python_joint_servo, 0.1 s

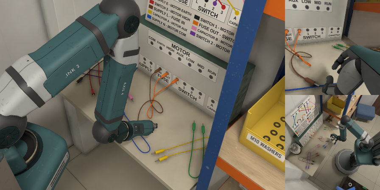R joints 33 63 134 -68 49, 435 -202 856, 56 18 -81, 33 -94 2, 11, tips 18 29 107, 18 65 108, 7 43 74. Torso joints 759. Base. Camera -258 -393 1717, 69 19 -70, 27 -96 1
arm.servo_j([0.577, 1.103, 2.341, -1.190, 0.863])
arm.gripper.move(0.011)
arm.move_thumb(0.018, 0.029, 0.107)
arm.move_index(0.018, 0.065, 0.108)
arm.move_middle(0.007, 0.043, 0.074)
torso.move(0.759)
base.move(0.000, 0.000, 0.000)

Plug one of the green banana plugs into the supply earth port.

arm.servo_j([0.650, 1.041, 2.281, -1.108, 0.819])
arm.move_thumb(0.018, 0.028, 0.107)
arm.move_middle(0.007, 0.044, 0.074)
